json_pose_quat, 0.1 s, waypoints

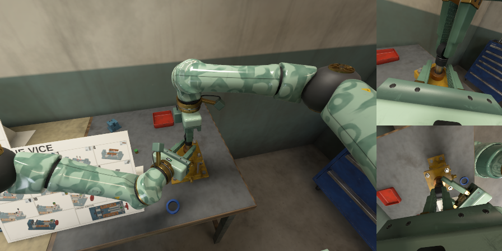R 481 -100 228, 0 1 -100, -100 3 0, 14. L 476 -94 181, 70 -69 -18, -70 -71 0, 36. Base. Head -13 44. Camera 128 -18 621, 71 -16 -69, -22 -98 0
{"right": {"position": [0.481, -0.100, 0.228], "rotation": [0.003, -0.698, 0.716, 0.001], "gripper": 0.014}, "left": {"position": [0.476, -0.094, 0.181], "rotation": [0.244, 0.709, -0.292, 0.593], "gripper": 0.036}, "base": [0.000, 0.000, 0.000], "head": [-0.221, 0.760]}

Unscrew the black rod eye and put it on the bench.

{"right": {"position": [0.481, -0.100, 0.236], "rotation": [0.004, -0.710, 0.704, 0.001], "gripper": 0.007}, "left": {"position": [0.475, -0.093, 0.182], "rotation": [0.246, 0.708, -0.286, 0.597], "gripper": 0.007}, "base": [0.000, 0.000, -0.001], "head": [-0.226, 0.760]}
